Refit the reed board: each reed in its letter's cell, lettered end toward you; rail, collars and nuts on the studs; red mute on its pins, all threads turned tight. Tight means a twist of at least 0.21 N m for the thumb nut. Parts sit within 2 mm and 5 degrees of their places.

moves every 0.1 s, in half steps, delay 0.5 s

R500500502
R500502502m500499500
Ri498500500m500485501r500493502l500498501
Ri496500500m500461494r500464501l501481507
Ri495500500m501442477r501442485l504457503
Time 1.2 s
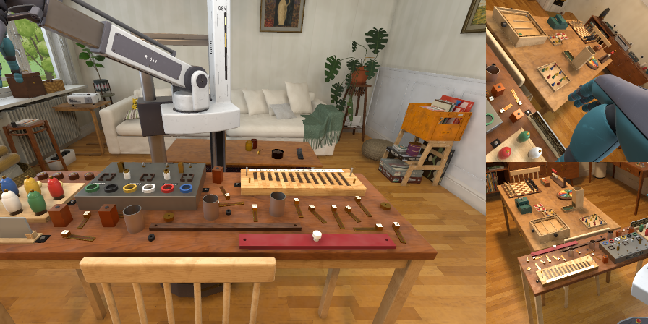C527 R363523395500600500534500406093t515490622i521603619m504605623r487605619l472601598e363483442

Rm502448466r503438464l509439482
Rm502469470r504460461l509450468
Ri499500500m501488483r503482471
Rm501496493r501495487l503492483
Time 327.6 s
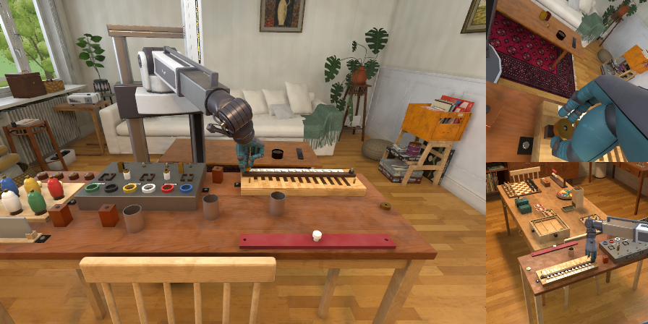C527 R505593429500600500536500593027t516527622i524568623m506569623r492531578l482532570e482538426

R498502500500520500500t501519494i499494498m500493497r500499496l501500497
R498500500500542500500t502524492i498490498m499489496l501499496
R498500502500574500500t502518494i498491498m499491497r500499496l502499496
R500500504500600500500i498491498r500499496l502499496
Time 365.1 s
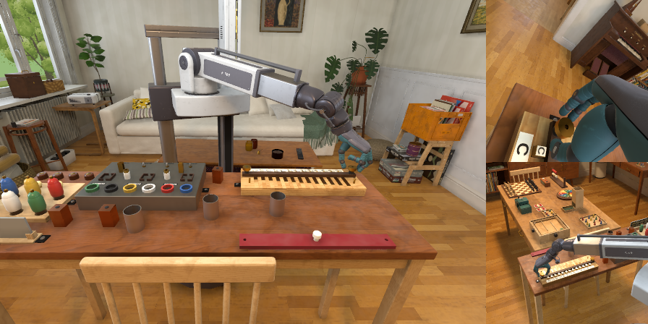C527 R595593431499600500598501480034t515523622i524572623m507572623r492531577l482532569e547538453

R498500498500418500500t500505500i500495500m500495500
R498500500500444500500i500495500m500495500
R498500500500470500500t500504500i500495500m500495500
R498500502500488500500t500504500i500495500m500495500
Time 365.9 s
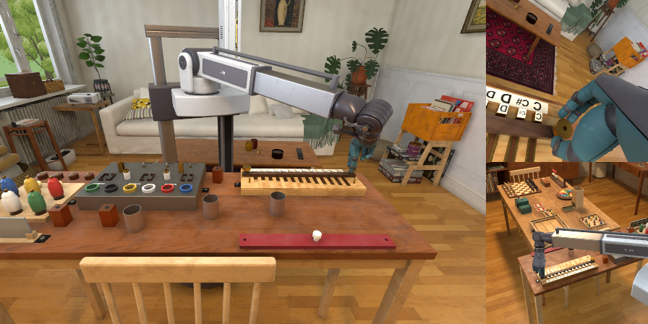C527 R595593430500600500536500593025t515527622i524567623m507568623r492532578l482532570e568538424

R498500502500530500500t501514496i499495499m500492498r500499496l501499496
R498500502498562500500t501514496i499493498l502499496
R500500502498596500500t502515495i499492498m499491496r500499496
R498500502500614500500t502518494i498491498m499489496r500499496l502500496
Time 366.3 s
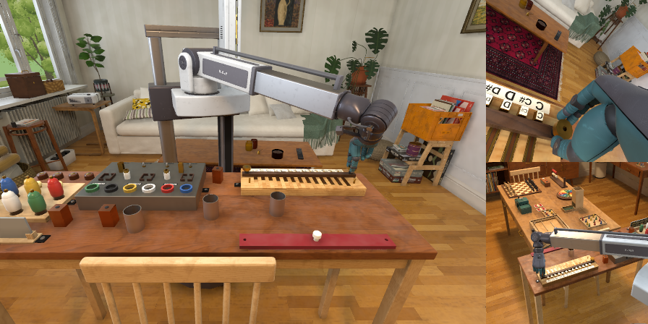C527 R595592430500600500531499595023t515527622i524563623m506566623r492532578l482532570e569538423

R498500502500616498500t502520492i498490497m499488495r500499496l501500496
R498500502498616498500t502522492i498488497m500487495r500499496
R498500502498618500500t503524490i498486496m500486494r500499496l501499496
R498500502498612500500i498487496r500499496l501500496
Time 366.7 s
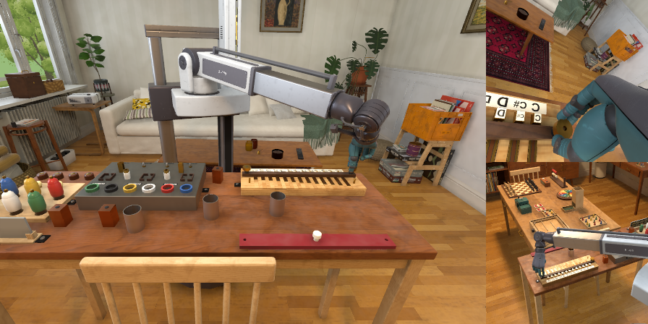C527 R595593430500600500554500584020t515529622i524562623m507565623r492531575l482531567e563538426

R498500504496606500500m499485494r500499496
R498500504498604500500t502523491r500499496l500500498
R500500502498602500500i497486496r500500496l500500498
R500500502498604502500
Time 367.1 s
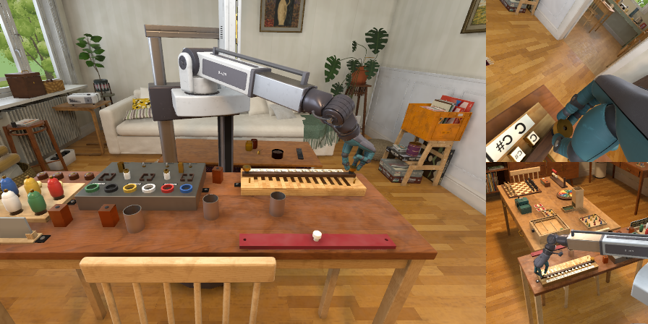C527 R595593431500600501599500515019t515530622i524562623m506565623r492530571l483531563e548538443

R500500502498610502500
R498500502498614502500r499500497
R498500502498618502500
R498500500500618504500
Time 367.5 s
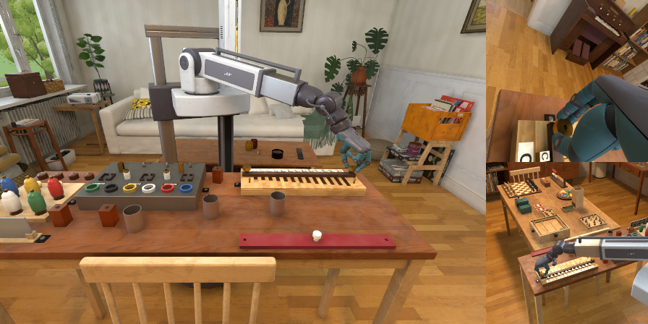C527 R596593430501600502580500439018t516531621i524562623m507566623r492528567l484531558e549538462

R498500502502620504500
R496500502502618502500
R496500502500618502500
R498500502502602502500
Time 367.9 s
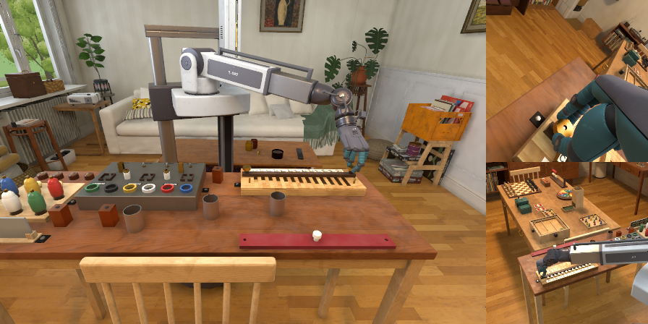C527 R596593430502600501512501401018t516531622i524562623m506566623r492529565l483531557e564538472

R498498502502558502500
hold
hold
Rt500521492i498488497m499488495l500500501
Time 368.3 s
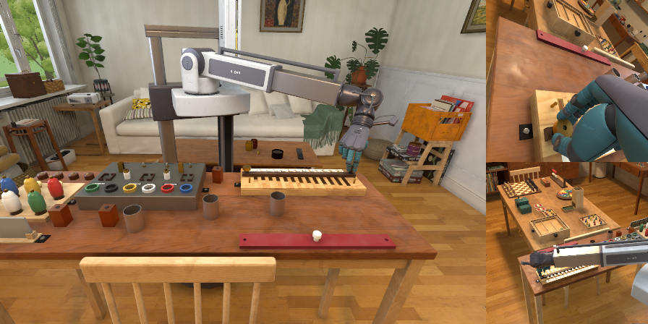C527 R596593430502600500431501428018t516530622i524562623m506565623r492528564l483531556e587538467

R498498504500496500500t500510497i499495499m500494498r500500499
R500498504500486500500t500499500i500500499m501500500r500500501l501500500
R500500504500470500500i500501500m500501500r500500501l501500500
R500500504500436500500m500501500r500500499
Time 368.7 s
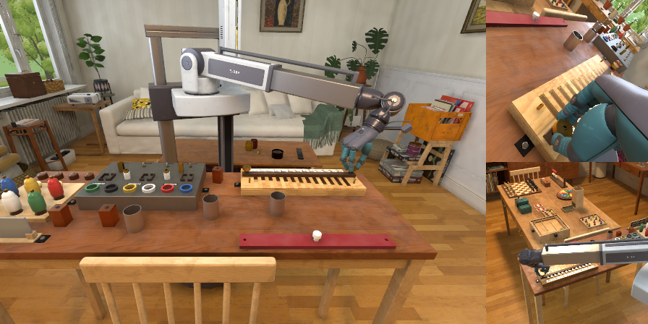C527 R596593430501600500405501468018t516530622i524562623m506565623r492528564l483531556e596538457

R500500502500404500500t499499500i499500500m500501500r500500499
R498500502498388500500t499498500i500501500m500502500
R498500504498384498500t499494500i500505500m500505500r500500502l500500502
R500498504498384498500t498494499i500507499m500506499r500501506l500500505
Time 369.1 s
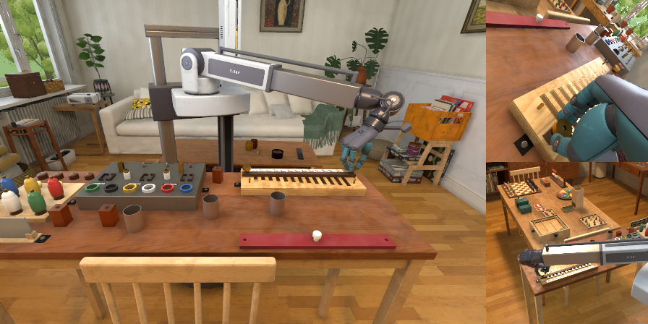C527 R596593430500600500408500462021t517529622i524564623m507566623r492528565l483531556e596538458

R500498504498384498500t499496500i500506500m500504500l499501510
R498498504498384498500t499499500i500503500m500501500r499502509l500501507
R496498504498386498500
R496498502498390498500r499502505l500500505
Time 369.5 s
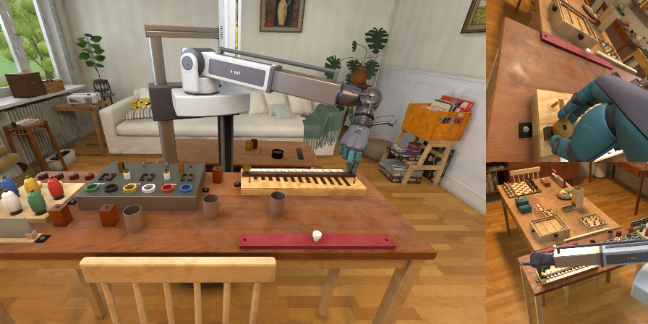C527 R596593430500600501452501412025t516527622i524566623m507568623r492528565l483531556e584538469

R496498500498394496500r500501503l500501506
R496498500498396496500r500501502
R496498500498396496500
R496498498498394496500
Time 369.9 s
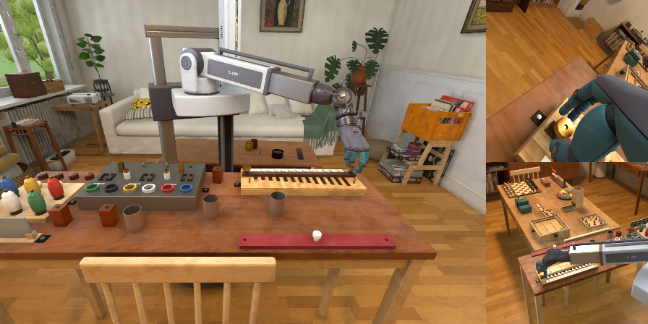C527 R596593431499600502534502406035t515522622i524572623m507572623r492530573l482531564e562538472

R496498498498390496500
R498498498500386498500
R498498498500386498500
R498498498500386498500
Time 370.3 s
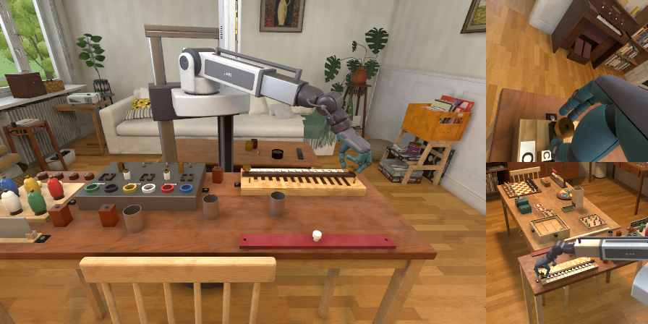C527 R596593431499600501590502456035t515522622i524572623m506572623r491531578l482532570e549538460

R498500500500388498500m500499500
R498500498500398500500t500504500i500496500m500495500
R498500498500414500500t500505500i500495500m500494500
R498500500502438500500t500505500i500495500m500494500
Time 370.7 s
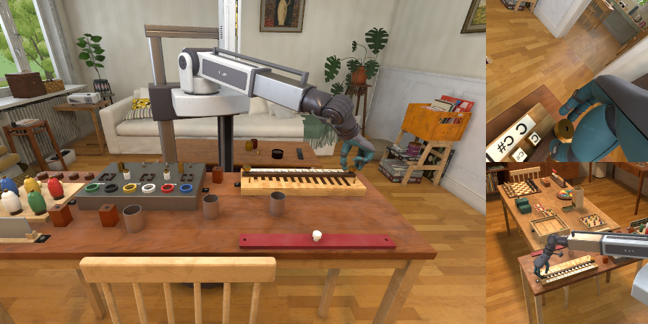C527 R595593431499600500594501535035t515522622i524572623m506572623r491532578l482532570e549538441

R498500500500464500500t500504500i500495500m500494500
R498500500500484500500t500499500i500495500m500494500
Ri500495500m500499500
Ri500495499
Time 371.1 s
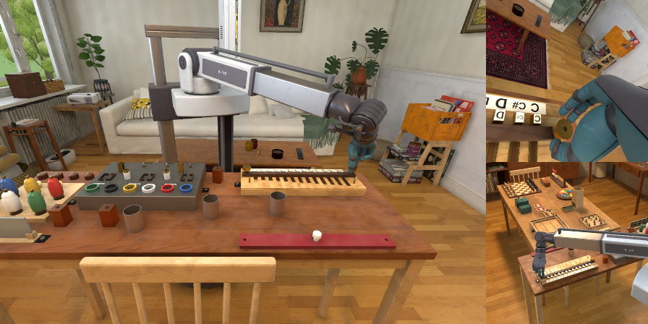C527 R595593430501600500543500590031t515524622i524571623m506569623r491532578l482532570e564538426

Ri500495499m500500499
R498500500498510500500t500502500i500499500m500496499
R498500500498526500500t501511497i499495499m499492497r500499497l500500499
R498500502500554500500t501518494i498492498m499489496r500499496l501499496
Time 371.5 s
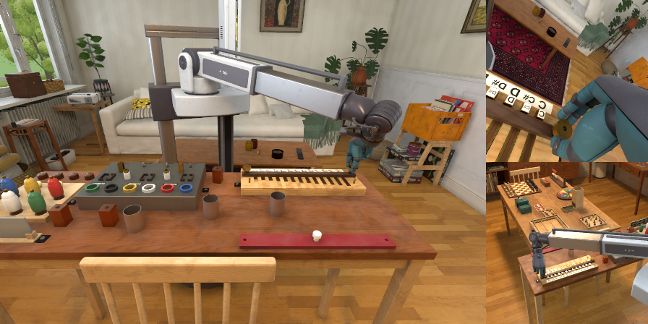C527 R595593430501600501520499598023t516526622i524564623m507564624r491532578l482532570e572538423

R498500502500584500500t502521492i498489497m499486494
R498500502500602500500t501518494i498491498m500488495r500499496l502500496
R498500502498608498500t502519493i498490497m500486494r500499496l502500496
R498500502498610498500t502522492i498489497m499485494r500499496l501500496
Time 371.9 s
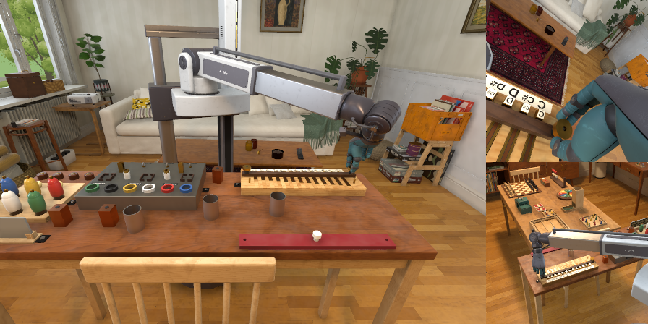C527 R595593430500600500526500597022t515526622i524562623m507565624r491532578l482532570e572538423

R498500502498608500500t502523491i498488496r500499496l501499496
R498500502498608500500r500499496l500499496
R496500502498610500500m499484493r500499496
R498500502498608500500r500499496l500500498
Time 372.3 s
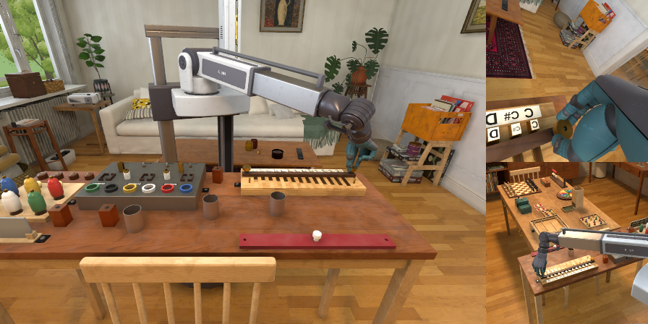C527 R595593431500600501578500563018t515529621i524561623m507564623r491530574l483531565e558538429

R498500502498604500500r500500496l500501498
R498500502498602500500r500500496
R498500502498602502500
R498500502498604502500r500500496
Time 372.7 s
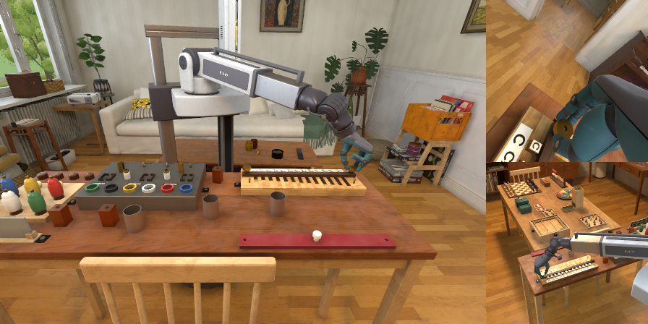C527 R596593431500600501599500487018t515530621i524561622m506564624r492529570l484530560e547538447

R498500502498608502500
R498498502498610504500
R496498502500608504500
R496498502500610502500
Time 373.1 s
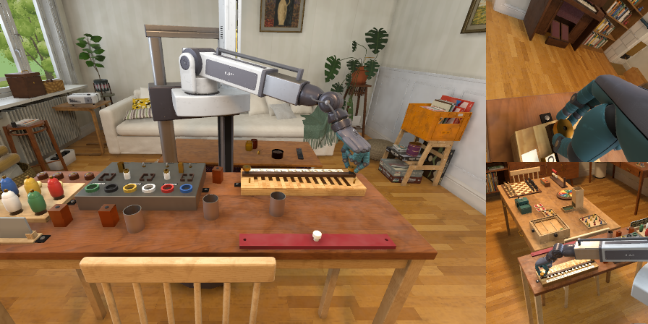C527 R596593430501600502562501422018t515530621i524561622m506564624r492529566l483531557e551538465

R496498504500610502500
R498500504502608502500
R498500504502608502500
R498498504502588502500
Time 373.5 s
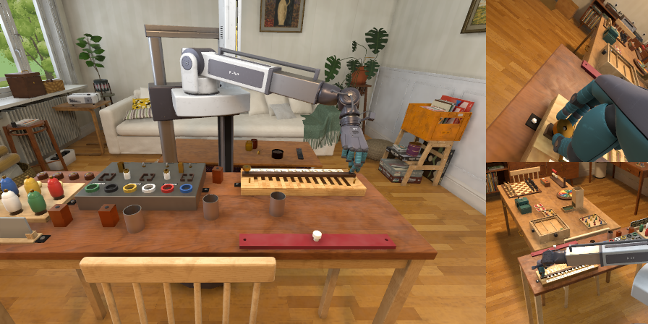C527 R596593430501600501488501401018t515530621i524561622m506564623r492529564l483531556e568538473

R498498504502546502500
hold
hold
R500498504t500518494i498490498m500487495r500500499
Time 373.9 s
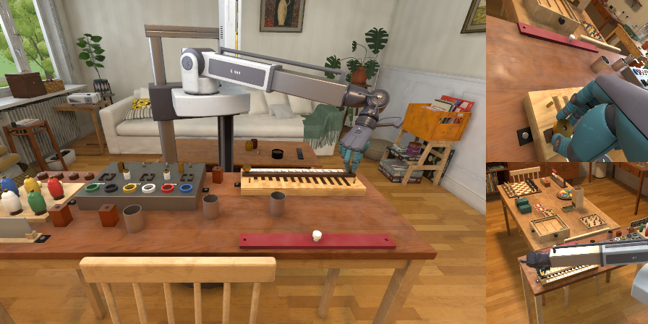C527 R596593430502600500420501440018t516530621i524561622m506564623r492529564l483531556e588538466

R500498504500496500500t500507498i499496499m500495498
R500498504500486500500t500499500i500500499m499500500r499500500l500500499
R500500504502470500500i500501500m499501500r499500500l500500499
R500500504502436498500t500499500i500501500r500500499l500500501
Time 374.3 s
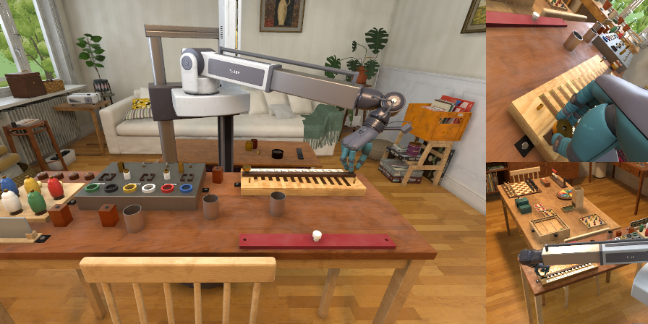C527 R595593430500600500405500468018t516530621i524561622m506563623r492529564l483531556e596538458

R500500504500406498500i500501500m500501500r501500500l500500501
R500500504498390500500t499497499i500501499m501502499
R500500504498386500500t499494500i500506499m501508499r500500503l500500504
R498500504498386500500t499495500i499508499m501509499r499501506
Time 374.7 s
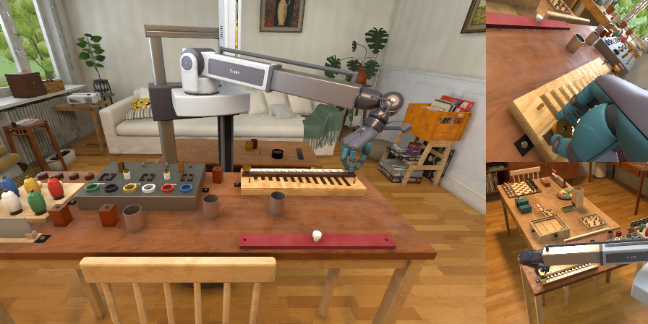C527 R596593430500600500408500461021t517528622i525563623m506565624r492529564l483531556e596538458

R498500504500386498500t499498501i499506500m500506499l500500506
R498498504500386498500m500501500l500501509
R496498504498386498500m500498500r500502505l500500506
R496498502498392496500r500502505
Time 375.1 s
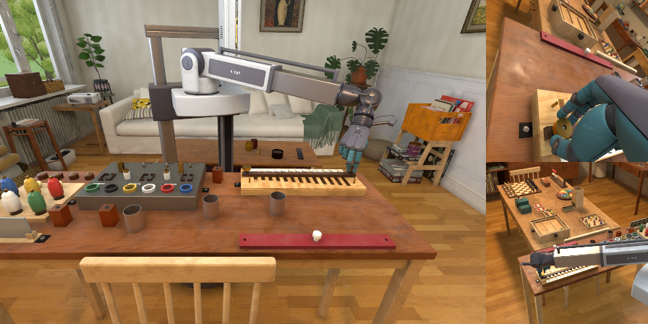C527 R596593430500600501452501412025t517526621i525565623m506567624r492529565l482531556e584538469

R496498502498396496500r500501503l500501502
R496498500498398496500r500501503l500501502
R496498500498398498500l500501502
R496498500498394498500r500500502l500501504
